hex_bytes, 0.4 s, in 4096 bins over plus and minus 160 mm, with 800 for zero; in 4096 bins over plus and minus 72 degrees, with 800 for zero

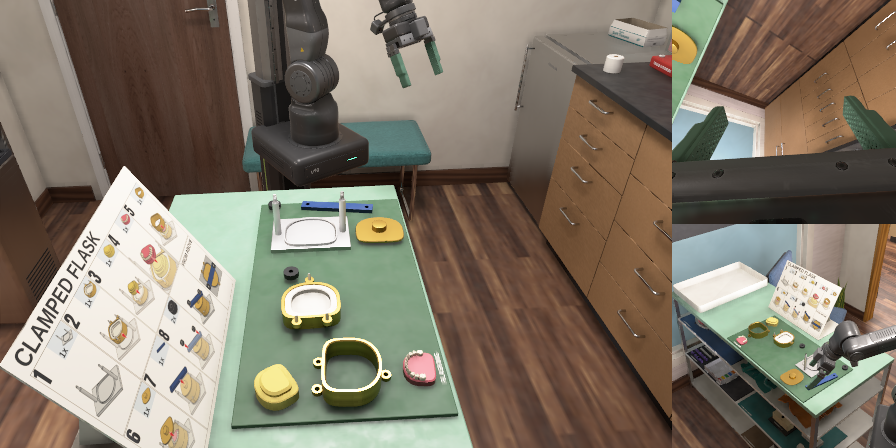R 189 374 1144, 35 87 -35, 71 0 71, 110. Base. Camera 652, -1 56 83, 100 2 0

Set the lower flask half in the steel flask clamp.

8047F67FB8008008000008278A17D6
